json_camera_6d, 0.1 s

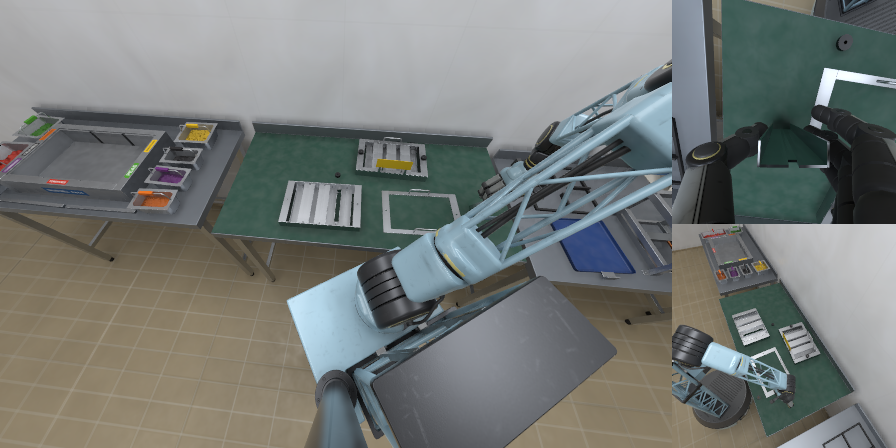R 627 -93 865, 0 51 86, -100 2 -2, 45, tips 0 -33 175, 30 44 179, 0 36 178, -30 44 178. Base. Camera 837, 0 -51 -86
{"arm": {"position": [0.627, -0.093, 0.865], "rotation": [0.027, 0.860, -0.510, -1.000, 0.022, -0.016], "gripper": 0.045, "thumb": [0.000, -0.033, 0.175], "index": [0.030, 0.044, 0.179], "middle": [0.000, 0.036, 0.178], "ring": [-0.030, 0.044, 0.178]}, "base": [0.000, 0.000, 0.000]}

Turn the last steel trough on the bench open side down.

{"arm": {"position": [0.627, -0.041, 0.882], "rotation": [0.026, 0.859, -0.512, -1.000, 0.020, -0.017], "gripper": 0.030, "thumb": [0.000, -0.025, 0.173], "index": [0.030, 0.045, 0.179], "middle": [0.000, 0.025, 0.176], "ring": [-0.030, 0.045, 0.178]}, "base": [0.000, 0.000, 0.000]}
